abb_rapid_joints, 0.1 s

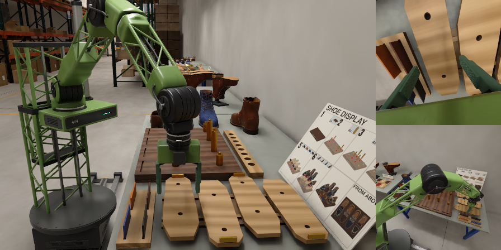R joints 19 56 74 0 51 -146, 988 -317 69, 0 0 -100, 80 60 0, 95. Torso joints 595. Base. Camera 1383 -893 467, -51 81 -29, 84 54 1
MoveAbsJ [18.9,55.6,73.7,0.2,50.8,-146.0], vmax, fine, tool0;
g_MoveTo 95.5;
Set_torso [594.6];
Set_base [0.0,0.0,0.0];

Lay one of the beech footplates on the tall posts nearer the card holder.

MoveAbsJ [18.9,55.8,73.7,0.2,50.6,-145.9], vmax, fine, tool0;
Set_base [0.0,-0.1,0.0];
